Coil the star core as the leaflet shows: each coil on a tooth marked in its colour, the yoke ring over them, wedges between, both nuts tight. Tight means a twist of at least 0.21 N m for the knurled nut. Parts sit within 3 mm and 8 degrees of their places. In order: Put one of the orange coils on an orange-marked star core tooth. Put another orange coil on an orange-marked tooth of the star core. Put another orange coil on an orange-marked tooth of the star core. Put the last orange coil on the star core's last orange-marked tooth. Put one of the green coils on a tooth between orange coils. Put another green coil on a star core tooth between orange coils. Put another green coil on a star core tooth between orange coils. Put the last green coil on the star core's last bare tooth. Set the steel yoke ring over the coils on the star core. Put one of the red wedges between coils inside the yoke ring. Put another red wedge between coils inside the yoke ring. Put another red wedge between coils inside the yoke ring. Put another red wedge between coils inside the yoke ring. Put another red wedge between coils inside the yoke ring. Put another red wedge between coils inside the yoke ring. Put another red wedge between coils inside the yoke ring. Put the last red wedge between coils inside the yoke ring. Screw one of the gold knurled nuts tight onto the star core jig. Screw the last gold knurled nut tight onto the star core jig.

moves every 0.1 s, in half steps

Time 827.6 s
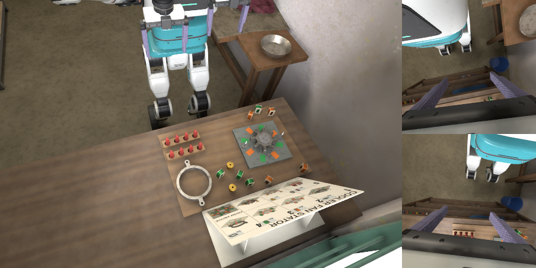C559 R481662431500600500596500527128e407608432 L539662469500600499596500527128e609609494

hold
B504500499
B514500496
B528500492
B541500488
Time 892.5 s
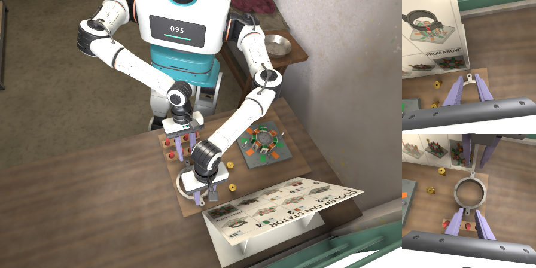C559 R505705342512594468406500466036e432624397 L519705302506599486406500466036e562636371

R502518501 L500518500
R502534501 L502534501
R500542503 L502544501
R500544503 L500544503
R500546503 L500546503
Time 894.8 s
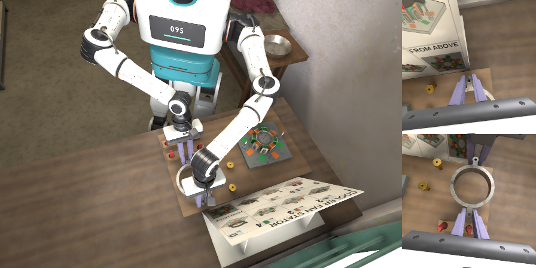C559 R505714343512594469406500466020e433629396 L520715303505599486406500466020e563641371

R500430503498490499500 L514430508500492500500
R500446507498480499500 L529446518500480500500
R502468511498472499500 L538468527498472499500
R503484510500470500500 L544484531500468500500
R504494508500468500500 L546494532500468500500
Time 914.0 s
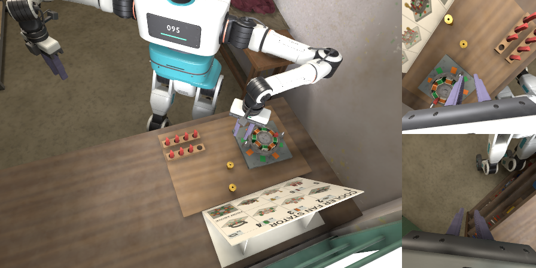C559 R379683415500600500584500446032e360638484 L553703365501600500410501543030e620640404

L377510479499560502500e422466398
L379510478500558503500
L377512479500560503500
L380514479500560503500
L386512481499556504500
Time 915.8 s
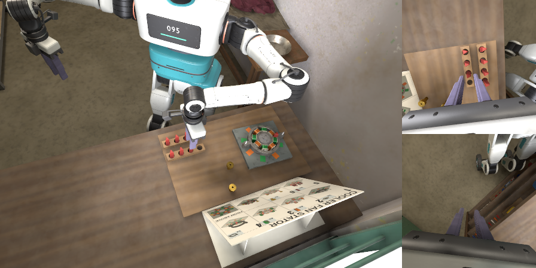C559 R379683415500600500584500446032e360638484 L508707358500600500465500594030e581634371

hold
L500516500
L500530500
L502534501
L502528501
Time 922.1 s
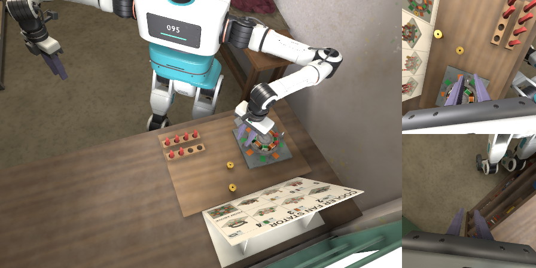C559 R379683415500600500584500446032e360638484 L555702359501600500429501571030e619639403

L367508487499528502500e424468402
L369510488500530503500
L369512488500530503500
L367510487499528502500
L368510485499528502500
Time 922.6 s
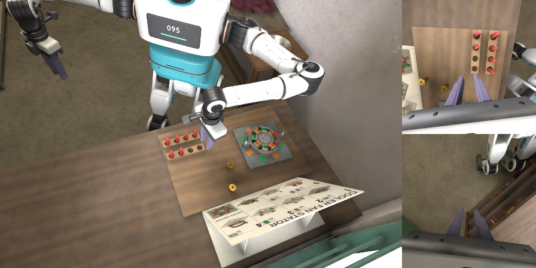C559 R379683415500600500584500446032e360638484 L519705356501600500451501587030e594633378

L374510487500526503500e389494446
L398510489500522503500e406494463
L425508491498516503500
L460506494498510503500
hold
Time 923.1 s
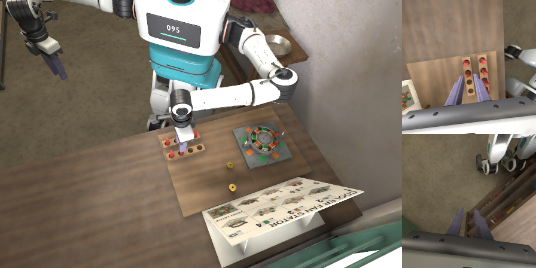C559 R379683415500600500584500446032e360638484 L498707354500600500466500594030e572632368

hold
hold
L500514497
L501528498
L500534500
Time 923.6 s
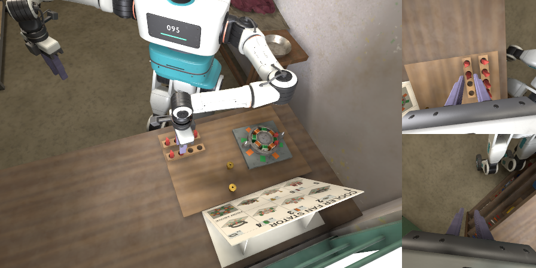C559 R379683415500600500584500446032e360638484 L498710354500600500466500594030e572634368

L500528500
L500516500
hold
hold
L500500500500500500470
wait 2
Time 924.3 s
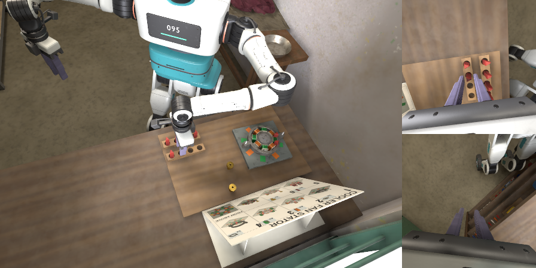C559 R379683415500600500584500446032e360638484 L498714354500600500466500594030e572636368

hold
hold
hold
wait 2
L506466502500494500500
L521436505500484500500
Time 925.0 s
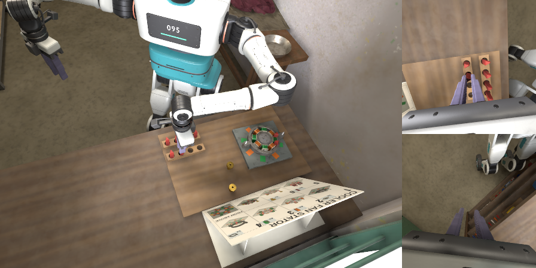C559 R379683415500600500584500446032e360638484 L499713354500600500465500594014e572634368

L562440517500456500500
L602464528501426498500
L623474533501412498500
L627478536501408498500e612496570
L628480537502408497500e609502582
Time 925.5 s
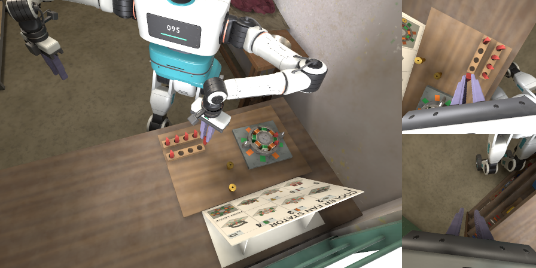C559 R379683415500600500584500446032e360638484 L525700361499600499415500552014e598631381

L628480537504408498500
L629480535502406497500
L629480535502406497500
L628484534501408498500
L628488534501408498500
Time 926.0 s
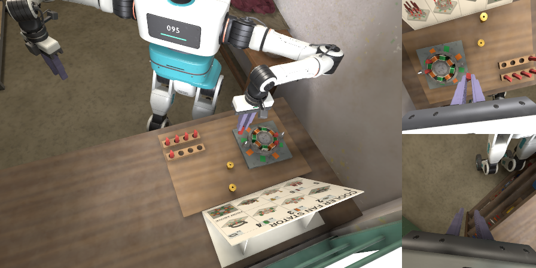C559 R379683415500600500584500446032e360638484 L560695371499600499405499467014e623640411

L627496536502408497500
L622504535502412497500
L600508529502430497500
L572510519502450497500
L537508509502472497500
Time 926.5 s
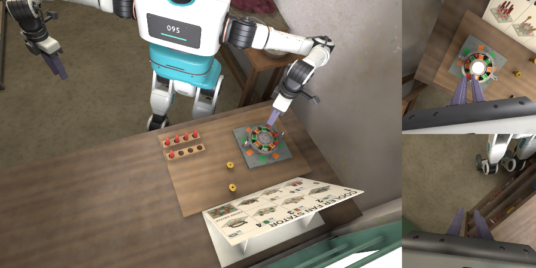C559 R379683415500600500584500446032e360638484 L588696379499600500450499414014e630652437

L513502502
L503500500
hold
hold
hold
L498514499e501492506
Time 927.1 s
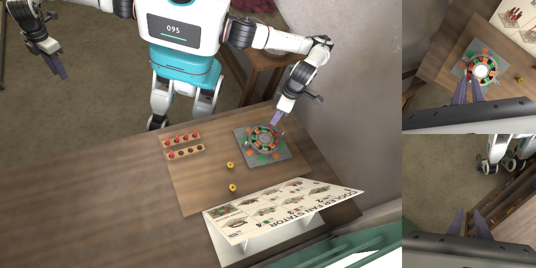C559 R379683415500600500584500446032e360638484 L590696379500600501453501412014e630652438

L498528499e502486511
L498536499
L500538500497500500500
L500544500
L500544500
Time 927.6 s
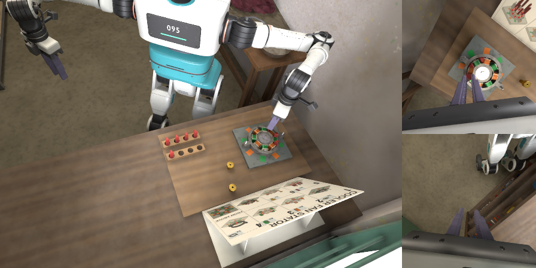C559 R379683415500600500584500446032e360638484 L589705379500600500453500412014e630650442

L500528500
hold
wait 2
L500500500500500500510
hold
hold
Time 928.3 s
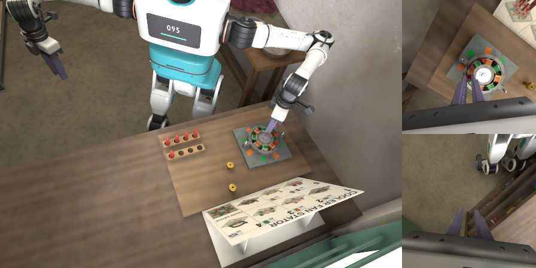C559 R379683415500600500584500446032e360638484 L589709379500600500453500412014e630650442

hold
hold
hold
hold
hold
L492470497500504500506
